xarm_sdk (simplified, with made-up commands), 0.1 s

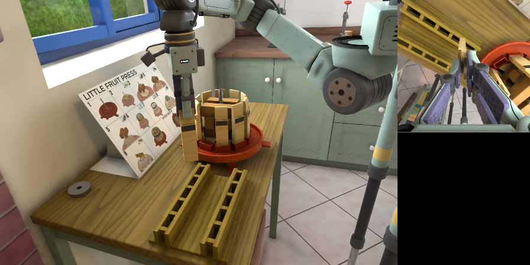R 589 171 1010, 1 1 -100, 53 -85 0, 7. Base. Camera 329 721 1259, 35 -82 -46, -93 -36 -7
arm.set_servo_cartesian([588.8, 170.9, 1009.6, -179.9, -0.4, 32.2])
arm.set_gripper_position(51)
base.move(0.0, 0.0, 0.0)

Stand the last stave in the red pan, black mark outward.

arm.set_servo_cartesian([589.3, 140.2, 1009.5, -180.2, 0.2, 22.2])
arm.set_gripper_position(3)
